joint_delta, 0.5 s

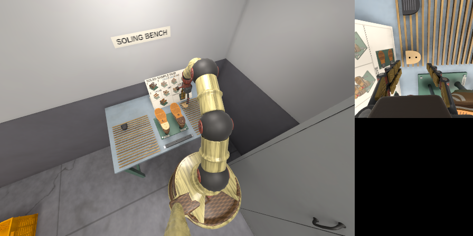R joints 18 38 28 68 1 47 71, 682 -214 102, -1 2 -100, -100 1 1, 75. Torso joints 287. Base. Camera 44 159 957, 48 -22 -85, -41 -91 0

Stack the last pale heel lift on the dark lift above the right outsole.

R503558513471498452498500 B500500500
